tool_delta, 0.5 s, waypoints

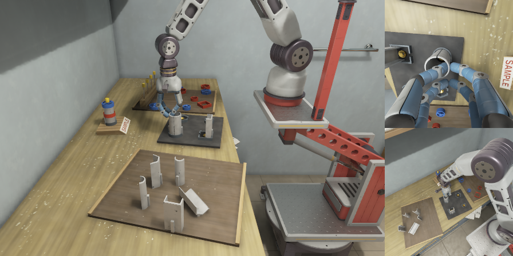R -84 428 923, 1 100 0, -100 1 6, 1, tips 18 -7 146, 18 10 147, -18 7 146, -18 -7 146. Base. Camera 531, 0 48 88, 100 -1 0

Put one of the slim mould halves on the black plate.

R500500475500500500519t500490500i500509500m500509501r500490500
